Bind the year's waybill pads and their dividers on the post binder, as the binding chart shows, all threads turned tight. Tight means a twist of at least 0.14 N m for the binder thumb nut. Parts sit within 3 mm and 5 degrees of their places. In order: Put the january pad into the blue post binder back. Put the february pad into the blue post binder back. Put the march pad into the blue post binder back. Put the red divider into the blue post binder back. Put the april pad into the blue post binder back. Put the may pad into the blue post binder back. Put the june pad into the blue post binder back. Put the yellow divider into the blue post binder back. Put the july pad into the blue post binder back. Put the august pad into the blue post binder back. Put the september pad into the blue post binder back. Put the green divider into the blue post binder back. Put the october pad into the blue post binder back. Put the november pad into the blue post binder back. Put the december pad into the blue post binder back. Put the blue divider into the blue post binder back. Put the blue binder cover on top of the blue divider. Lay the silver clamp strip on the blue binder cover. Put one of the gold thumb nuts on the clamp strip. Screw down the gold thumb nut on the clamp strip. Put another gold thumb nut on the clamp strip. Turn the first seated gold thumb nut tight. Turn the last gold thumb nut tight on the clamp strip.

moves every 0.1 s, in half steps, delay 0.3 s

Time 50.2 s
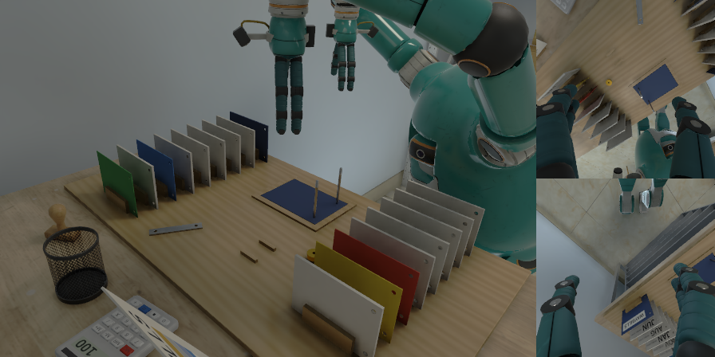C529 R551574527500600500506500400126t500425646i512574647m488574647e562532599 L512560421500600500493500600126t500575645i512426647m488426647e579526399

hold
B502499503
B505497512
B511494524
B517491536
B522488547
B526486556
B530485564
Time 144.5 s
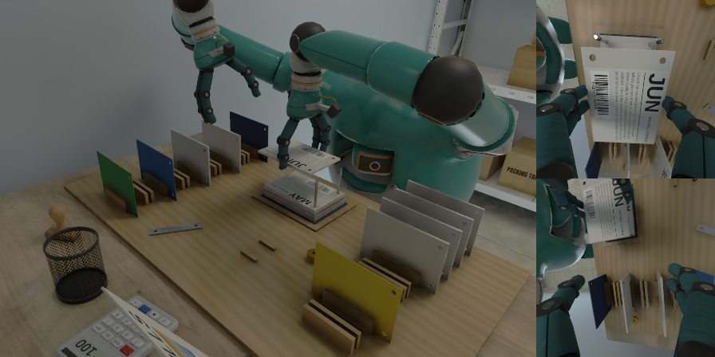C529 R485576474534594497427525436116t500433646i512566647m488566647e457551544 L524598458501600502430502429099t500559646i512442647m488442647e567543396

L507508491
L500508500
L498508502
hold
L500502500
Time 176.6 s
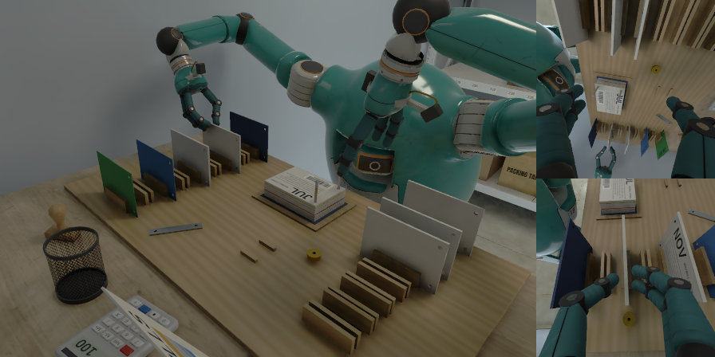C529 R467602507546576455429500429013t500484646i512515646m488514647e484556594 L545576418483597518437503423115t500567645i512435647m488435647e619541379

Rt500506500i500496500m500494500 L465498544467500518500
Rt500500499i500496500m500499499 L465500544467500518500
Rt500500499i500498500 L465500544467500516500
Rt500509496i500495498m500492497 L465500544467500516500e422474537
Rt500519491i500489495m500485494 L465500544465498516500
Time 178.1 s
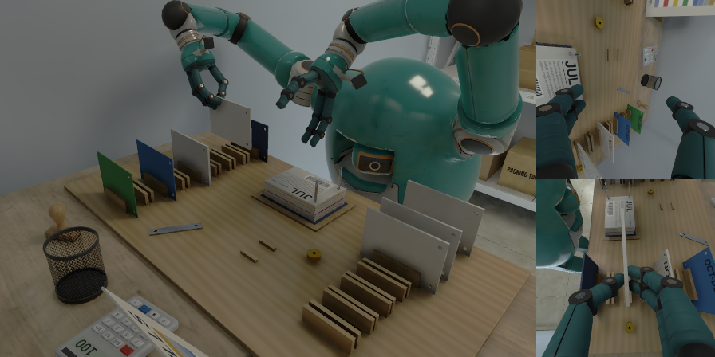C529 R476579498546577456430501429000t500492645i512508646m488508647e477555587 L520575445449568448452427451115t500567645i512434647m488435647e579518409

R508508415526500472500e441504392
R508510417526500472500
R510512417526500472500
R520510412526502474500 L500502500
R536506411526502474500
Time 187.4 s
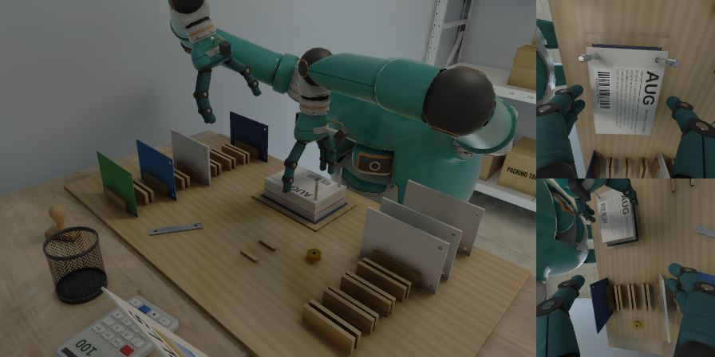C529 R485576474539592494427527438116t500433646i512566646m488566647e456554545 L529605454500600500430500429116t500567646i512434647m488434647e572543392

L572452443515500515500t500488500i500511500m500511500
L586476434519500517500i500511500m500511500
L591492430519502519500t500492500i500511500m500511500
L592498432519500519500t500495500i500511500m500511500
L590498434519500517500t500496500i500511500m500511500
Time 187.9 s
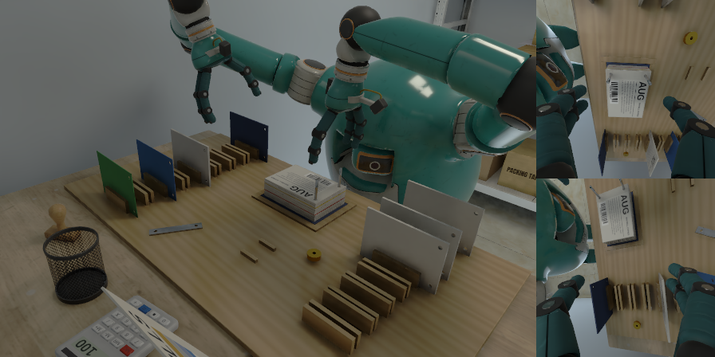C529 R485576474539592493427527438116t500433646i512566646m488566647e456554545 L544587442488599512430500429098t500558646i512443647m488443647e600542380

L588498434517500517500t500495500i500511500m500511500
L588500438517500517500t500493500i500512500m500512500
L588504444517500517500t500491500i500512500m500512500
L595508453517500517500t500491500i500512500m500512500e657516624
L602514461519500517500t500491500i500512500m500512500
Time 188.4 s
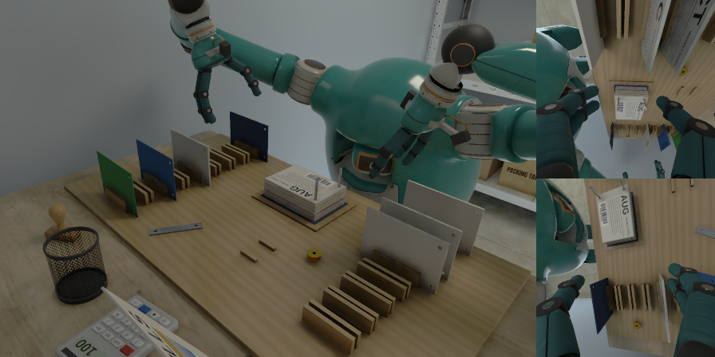C529 R485576474539592493427527438116t500433646i512566646m488566647e456554545 L568587424470591529430500429075t500550646i512459647m488458647e653554384

L604516469519502519500t500492500i500512500m500512500
L599518475517500517500t500489500i500513500m500513500
L563514486509500511500t500488500i500511500m500511500e539526570
L524506494t500488500i500506500m500506500
Lt500487500i500504500m500504500
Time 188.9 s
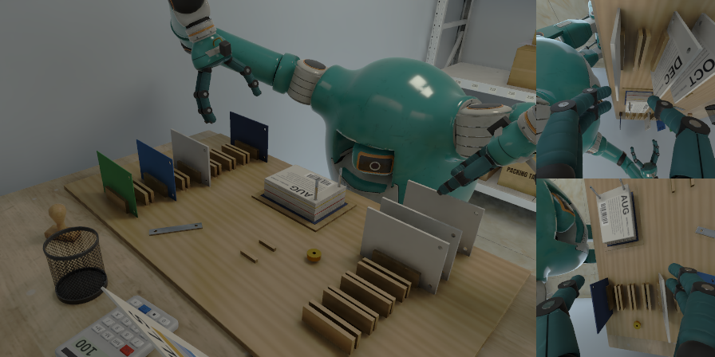C529 R485576474539592493427527438116t500433646i512566646m488566647e456554545 L594590415455578544430501429044t500537646i512476647m488476647e687560420

L498500498500500498500t500498499i500503499m500503499
Lt500493498i500506498m500507498
Lt500494500i500501500m500501500
Lt500491498i500504499m500504499
Lt500487496i500508497m500508497
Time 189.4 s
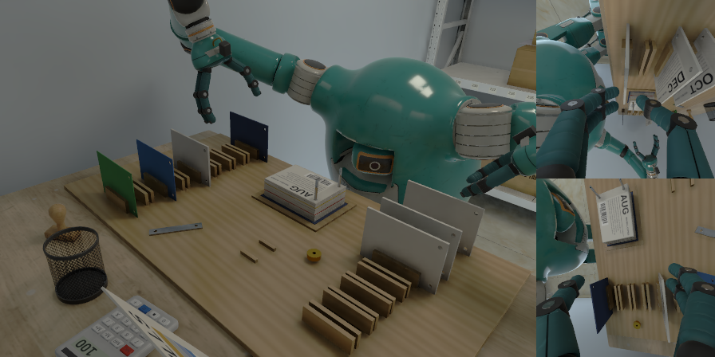C529 R485576474539592493427527438116t500433646i512566646m488566647e456554545 L597591414454576545430500429022t500524645i512485646m488485646e688562422

Lt500500501i500498500m500498500
Lt500503502m500495501
L500502500
R510500493496500506500 L500516502
R521500483493500515500 L500536502500498500500
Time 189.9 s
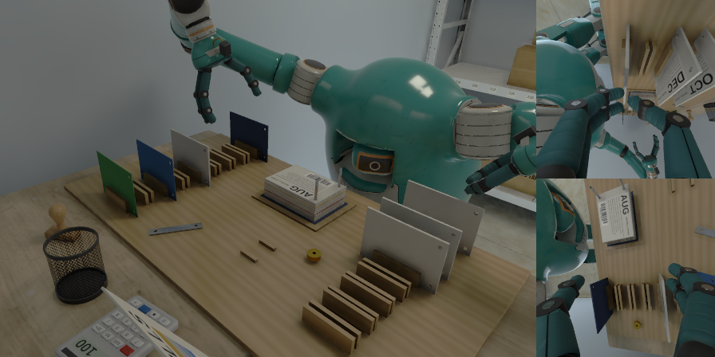C529 R485576474539592493427527438116t500433646i512566646m488566647e456554545 L597591414454577545430500429011t500515645i512487645m488487645e688562422

R536498471490500523500 L502546500500496500500i500499501
R546498465486500529500 L502546500t500497500i500501501m500501501
R551498460482500531500 L500534500t500495500i500504500m500504500
R551498460482500533500 L500520500t500495500i500505500
R551498460482500533500 L500508500t500495500i500505500m500505500
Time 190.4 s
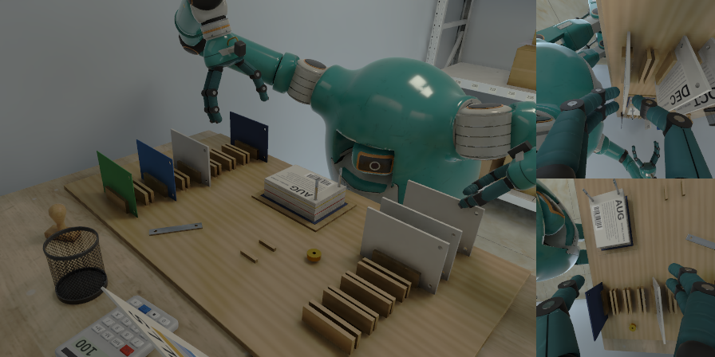C529 R492576469524596487424510436116t500433646i512566646m488566647e457551540 L597600414453576545431500427016t500517646i512484647m488483646e689561425

R551498458482500533500 L500502500t500495500i500505500m500505500
R551498458482502533500 Lt500495500i500505500m500505500
R551500460482502531500e530456438 Lt500495500i500505500m500505500
R551500460482500531500 Lt500497499i500502499m500502499
R551500460482500533500 Lt500488494i500509496m500509496
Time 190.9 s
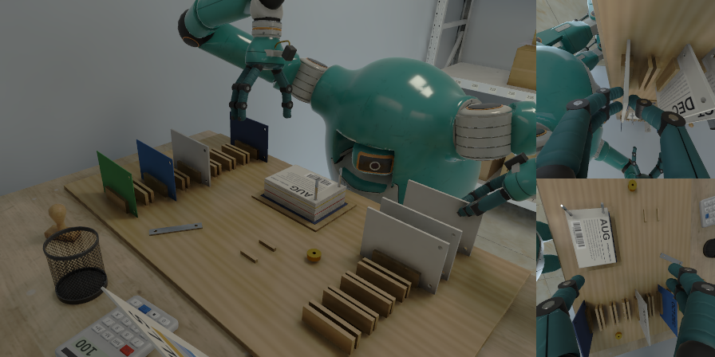C529 R505575457492595471426475438116t500433646i512566646m488566647e461543525 L597602414453576544431500427003t500510646i512490647m488490647e689561425

R551500458482500533500 Lt500479488i500516492m500516492
R551500458482500533500 L500498500t500476485i500519490m500519490
R551500460482500533500 L498476502i500519490e498506494
R549500461482500531500 L492450507t500477486i500520490m500519491e497506488
R538500469486500525500 L479426517e492500476
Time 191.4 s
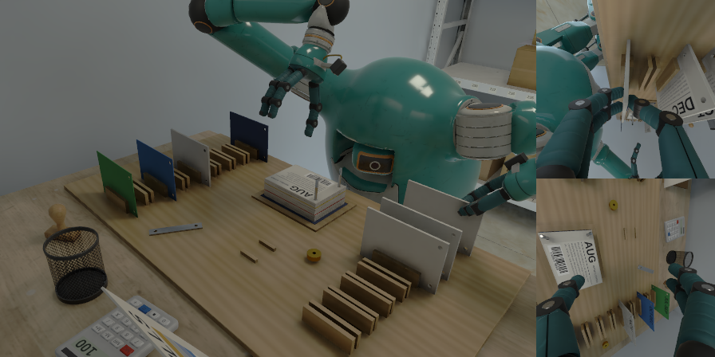C529 R519575445463582456439443445116t500433646i512566646m488566647e474531504 L597602414453577544431500427000t500508645i512491646m488491646e689561425

R523500482491500515500 L464414533e481490461
R508500493496500506500 L455410539e472486446
R502500498 L449410540502500500500e459482429
L433430515510500493500
L415458484519502485500
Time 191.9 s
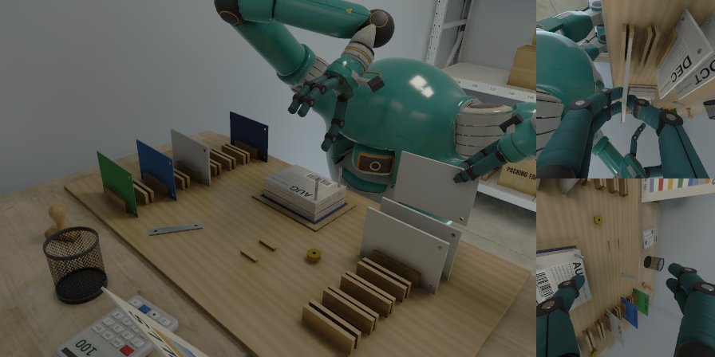C529 R527575438448568448452427452116t500433646i512566646m488566647e487525493 L590583420454577544431500427000t500507645i512492646m488491646e685560417

L403486459527502478500
L402504445528500476500
L404512440528500476500
L404516442528500474500
L401514455528500474500e366520443
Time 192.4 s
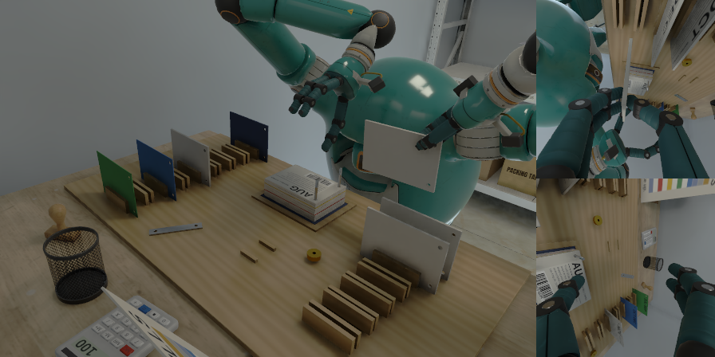C529 R527575438448568448452427452116t500433646i512566646m488566647e487525492 L568573416467575558432524430000t500507645i512492646m488491646e658555387

R498500500 L400510471526500474500e369516461
L402502503524500476500e376510476
L406496536523500478500
L421492553519500483500
L444492556513500487500
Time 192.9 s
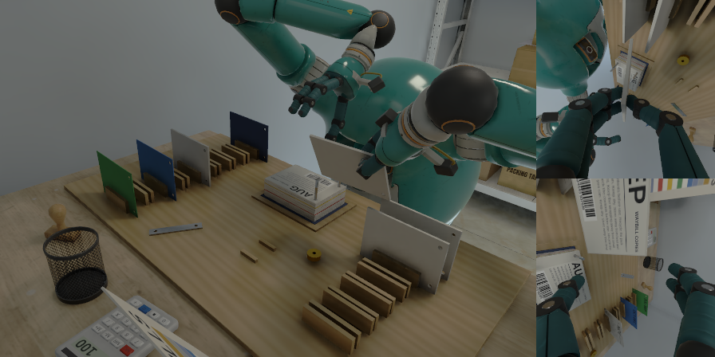C529 R527575438449568448452427452116t500433646i512566646m488566647e487525493 L541575407485563576442557442000t500507645i512492646m488491646e621560373

L469492538508498493500
hold
hold
hold
hold
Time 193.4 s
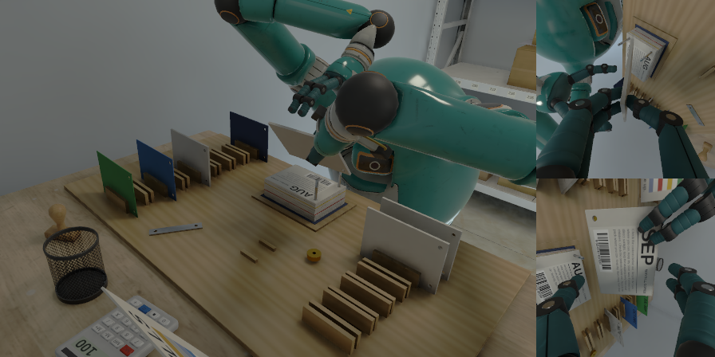C529 R527575438449568448452427452116t500433646i512566646m488566647e487525493 L528573418491556582449569448000t500507645i512492646m488491646e605561373

Lt500478487m500520490
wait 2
R495516488486498507500
R491530479475496512500
R488530477482496507500
R487522479494498502500t500505500i500495500m500496500 L500500500
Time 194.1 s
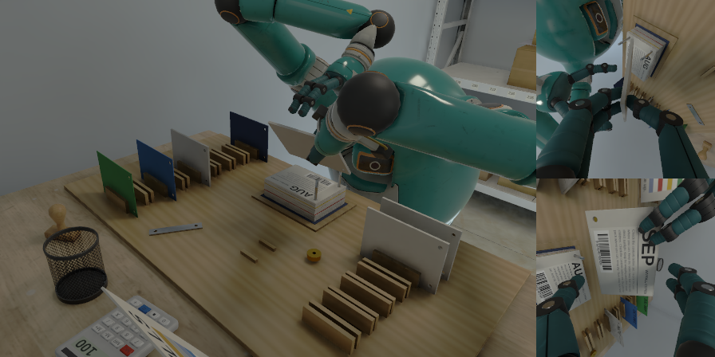C529 R526576437447565445454424454116t500433646i512566646m488566647e487525492 L528573418491556582449568448000t500507645i512492646m488491646e606561373

R489512487t500513500i500487500m500488500
R496504496m500488500
Rt500501500i500499500m500499500
Rt500507502i500495502m500496502
Rt500516502i500489502m500489502
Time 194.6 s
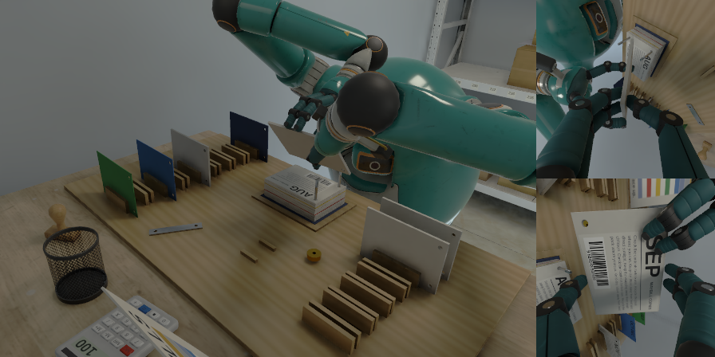C529 R524581432446559439457419460101t500440645i512558646m488558646e486529489 L528573418491556582449568448000t500507645i512492646m488491646e606561373

Rt500520502i500485502m500485502
Rt500520501i500483501m500483501 L500500500
Rt500521500i500482501
Rt500521500
hold
Lt500483491i500515493m500516493
Lt500494498i500505498m500505498
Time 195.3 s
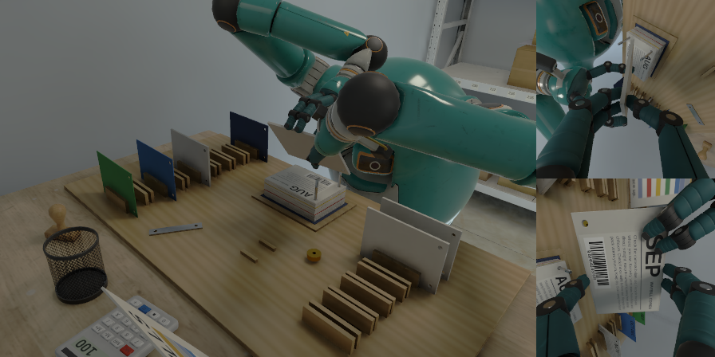C529 R524581433446559440457419460099t500441646i512558647m488558647e486529490 L528573418491556582449568448000t500508645i512491647m488491647e606561373

L500498498t500501500i500499500m500499500
Lt500502500i500498500m500498500
L500498496t500503500i500497500m500497500
L501494490t500504499i500496499m500496499
R498502502 L505488484498500500500t500504500i500497500m500497500
R497506512507500491500 L514482471492502501500t500512500i500490500m500490500
R498512522517500485500 L526482464484504501500t500505500i500496500m500497500
R496518530525500478500e470510526 L536494475474506502500t500512500i500489500m500490500
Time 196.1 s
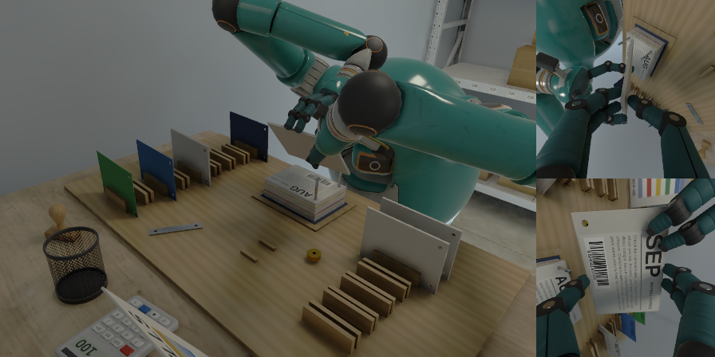C529 R524581433446559440457419460099t500441646i512558647m488558647e486529490 L529572416491556582449568448009t500512645i512487646m488486646e606560373

R494520536528500476500 L545508491466506504500t500504500i500496500m500497500
R493520539528500474500 L550514499462506505500t500511500i500489500m500489500
R494522536528500474500 L550514501462508503500t500504500i500496500m500496500
R494524536530500474500 L550516501462508503500t500511500i500489500m500489500
R492522537530500474500 L548514501464506502500t500504500i500496500m500496500
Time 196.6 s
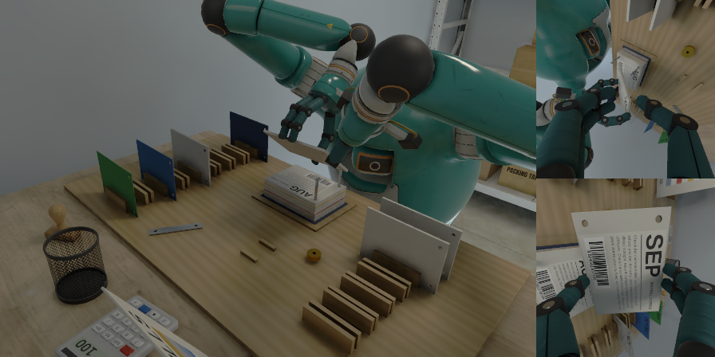C529 R523586442460580455443440444099t500441646i512558647m488558647e477533496 L539572410492575566444551435031t500525645i512476647m488477647e613555374

R492522537530500474500 L542512501468506502500t500511500i500489500m500489500
R492522537528500476500 L532510500476506502500t500516500i500484500m500484500
R492524537528500476500 L516506499488504501500t500523500i500477500m500476500
R494524534528502474500 Lt500527500i500474500m500474500
R494520528525500478500 L500500500t500520500i500479499m500479499
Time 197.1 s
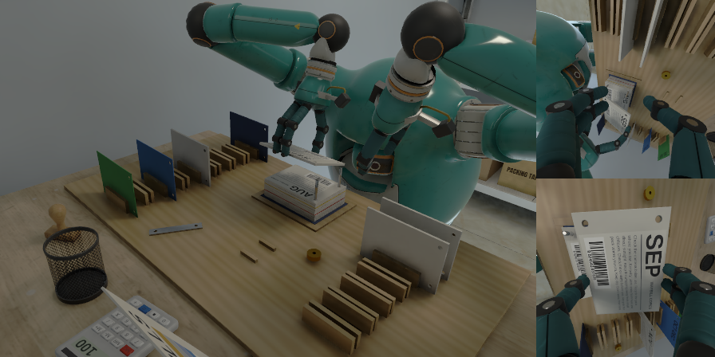C529 R521593452482596480432473432099t500441646i512558647m488558647e468541503 L551576410493591540438528426058t500539645i512463647m488463647e623551375

R496514522519500485500 Lt500512500i500486499m500487499
R499508512509500491500 Lt500506500
R500502504504500498500
R500500500 Lt500501500
Lm500499500
